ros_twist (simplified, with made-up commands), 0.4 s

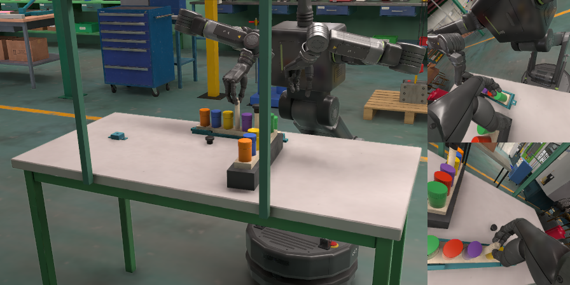R 400 -90 139, 1 0 -100, 97 -23 1, 10, tips 14 34 124, 25 59 126, 6 58 125, -10 43 56, -22 42 51. L 375 159 202, 0 0 -100, 50 87 0, 60, tips 15 -9 125, 24 -84 125, 6 -84 125, -10 -40 66, -22 -39 59. Base. Camera 1934 920 632, -76 -56 -34, -58 81 -3

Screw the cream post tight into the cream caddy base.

right_twist: {linear: {x: -0.001, y: 0.000, z: 0.000}, angular: {x: -0.02, y: 0.01, z: 0.30}}
right_gripper: {position: 0.016}
right_thumb: {thumb_x: -0.003, thumb_y: -0.018, thumb_z: 0.003}
right_index: {index_x: 0.003, index_y: 0.015, index_z: 0.003}
right_middle: {middle_x: -0.001, middle_y: 0.013, middle_z: 0.003}
right_ring: {ring_x: 0.000, ring_y: 0.000, ring_z: 0.000}
right_little: {little_x: 0.000, little_y: 0.000, little_z: 0.000}
left_twist: {linear: {x: 0.000, y: 0.001, z: 0.000}, angular: {x: 0.00, y: 0.00, z: 0.00}}
left_gripper: {position: 0.060}
left_thumb: {thumb_x: 0.000, thumb_y: 0.000, thumb_z: 0.000}
left_index: {index_x: 0.000, index_y: 0.000, index_z: 0.000}
left_middle: {middle_x: 0.000, middle_y: 0.000, middle_z: 0.000}
left_ring: {ring_x: 0.000, ring_y: 0.000, ring_z: 0.000}
left_little: {little_x: 0.000, little_y: 0.000, little_z: 0.000}
cmd_vel: {linear: {x: 0.000, y: 0.000}, angular: {z: 0.000}}
